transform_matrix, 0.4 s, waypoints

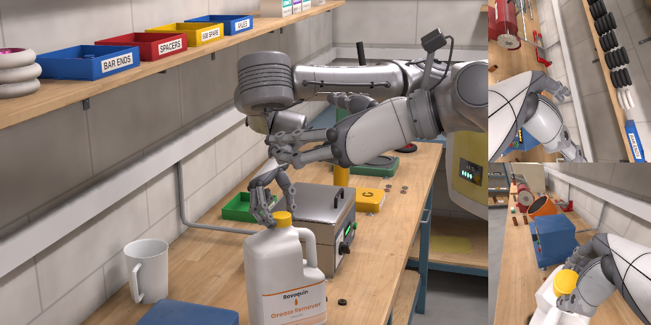R 401 -338 286, -5 50 -87, 99 10 0, 39, tips 13 18 134, 26 73 136, 7 75 135, -11 47 60. L 577 100 632, 25 -97 -4, -87 -25 44, 104, tips 9 10 133, 26 -112 135, 6 -113 135, -11 -43 72. Camera 1002 866 853, -38 -87 -31, -91 41 -3
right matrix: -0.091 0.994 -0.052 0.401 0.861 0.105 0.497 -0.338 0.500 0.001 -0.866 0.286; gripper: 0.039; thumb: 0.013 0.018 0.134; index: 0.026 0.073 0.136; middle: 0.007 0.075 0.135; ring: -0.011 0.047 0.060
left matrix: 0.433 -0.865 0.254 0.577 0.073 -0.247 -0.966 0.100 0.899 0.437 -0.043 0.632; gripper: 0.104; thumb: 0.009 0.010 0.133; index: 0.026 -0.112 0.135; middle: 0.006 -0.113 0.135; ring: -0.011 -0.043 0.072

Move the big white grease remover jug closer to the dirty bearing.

right matrix: -0.336 0.922 -0.195 0.379 0.796 0.388 0.464 -0.310 0.503 0.001 -0.864 0.289; gripper: 0.025; thumb: 0.014 0.052 0.125; index: 0.024 0.056 0.130; middle: 0.006 0.058 0.129; ring: -0.011 0.046 0.060
left matrix: 0.431 -0.866 0.254 0.576 0.074 -0.247 -0.966 0.101 0.899 0.435 -0.043 0.632; ring: -0.011 -0.043 0.071
